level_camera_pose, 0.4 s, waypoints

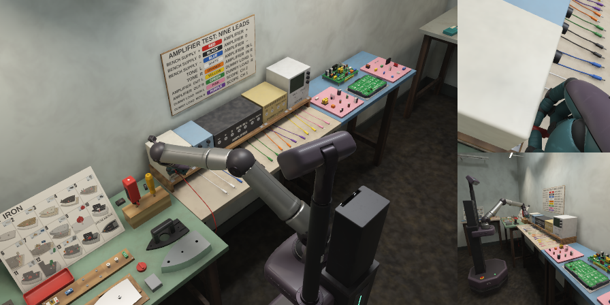R -306 1206 1284, -30 94 13, 77 17 61, 0, tips 15 37 105, 19 56 109, 7 45 62, -11 43 56, -22 42 51. Base. Camera 2113, -4 65 76, 100 6 0
R423802571470594513577517561000t500500500i500500500m500500500r500500500l500500500 B500500500

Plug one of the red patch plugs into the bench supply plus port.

R422801572469594513577517562000t505518489i504480485
